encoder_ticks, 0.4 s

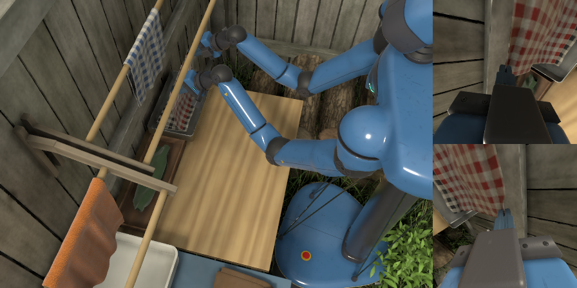R joints -1 31 93 6 -69 -97, 766 -183 258, 81 12 -57, 57 8 82, 2. L joints -26 35 86 -28 -73 -60, 739 11 260, 81 11 -57, -56 -8 -82, 2. Torso joints 667. Base. Camera 152 812 1423, 25 -47 -85, -91 -41 -5
2038,2405,3101,2120,1260,950,2,1756,2445,3030,1727,1217,1361,2,667,0,0,2048

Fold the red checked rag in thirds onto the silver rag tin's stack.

2036,2415,3074,2119,1278,949,2,1762,2453,3005,1728,1235,1365,0,667,0,0,2048
